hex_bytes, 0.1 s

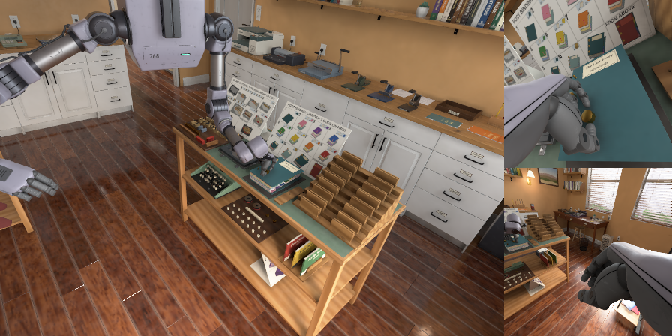R -528 559 649, 33 85 41, 90 -15 -41, 14, tips 15 32 125, 22 62 125, 5 61 126, -11 40 66, -27 37 60. L 141 816 1163, 0 100 0, -47 0 -88, 17, tips 15 -24 108, 23 -69 110, 5 -44 74, -11 -40 66, -27 -37 60. Base. Camera 867, 5 56 82, 100 -8 0

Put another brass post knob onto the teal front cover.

800800800800800800DAD800800800800800800800800800800800800800800800800800800800800800DA77FF7D780C800839808800800800800800800800800800800800800
